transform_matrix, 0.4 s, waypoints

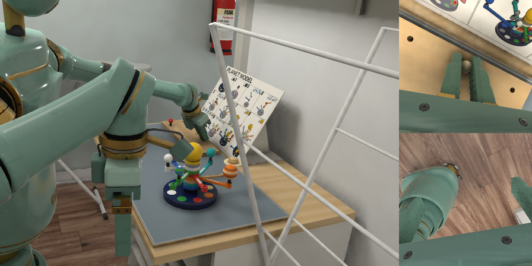R 338 -367 245, 0 0 -100, 0 -100 0, 110. L 612 488 43, 43 24 -87, 51 -86 1, 12. Base. Camera 353 -890 601, 16 92 -36, 99 -15 7
right matrix: 1.000 0.000 0.002 0.338 0.000 -1.000 0.001 -0.367 0.002 -0.001 -1.000 0.245; gripper: 0.110
left matrix: 0.744 0.511 0.431 0.612 0.450 -0.859 0.244 0.488 0.495 0.012 -0.869 0.043; gripper: 0.012
base: 0.000 0.000 0.000

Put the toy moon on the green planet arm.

left matrix: 0.744 0.511 0.430 0.612 0.449 -0.859 0.245 0.488 0.494 0.011 -0.869 0.048; gripper: 0.000
